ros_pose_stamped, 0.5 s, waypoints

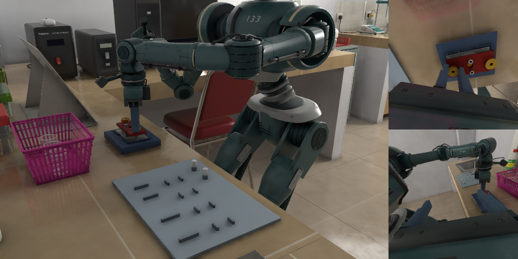R 338 -153 215, 12 97 -20, 99 -12 3, 110. L 525 47 67, 1 0 -100, -43 -90 0, 23. Base. Camera 890 946 421, -49 -79 -36, -85 53 -1
right_pose: {position: {x: 0.3379, y: -0.1531, z: 0.2148}, orientation: {x: -0.574, y: -0.522, z: -0.478, w: 0.412}}
right_gripper: {position: 0.1100}
left_pose: {position: {x: 0.5252, y: 0.0467, z: 0.0669}, orientation: {x: 0.975, y: -0.221, z: 0.006, w: 0.001}}
left_gripper: {position: 0.0226}
base: {forward: 0.0000, left: 0.0000, turn_left: 0.000}

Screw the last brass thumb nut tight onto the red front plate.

right_pose: {position: {x: 0.3377, y: -0.1522, z: 0.2148}, orientation: {x: -0.574, y: -0.522, z: -0.478, w: 0.412}}
left_pose: {position: {x: 0.5239, y: 0.0484, z: 0.0673}, orientation: {x: 0.726, y: -0.688, z: 0.002, w: 0.000}}
left_gripper: {position: 0.0186}
base: {forward: 0.0001, left: 0.0000, turn_left: 0.000}
